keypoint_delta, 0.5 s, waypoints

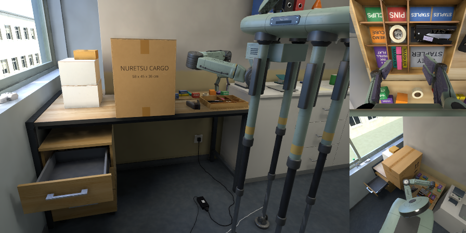R 364 338 1612, 0 100 -1, -97 0 -24, 75. Base. Camera 1194, 1 33 94, 100 -2 0

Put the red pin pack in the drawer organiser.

R340498613498500499498499501
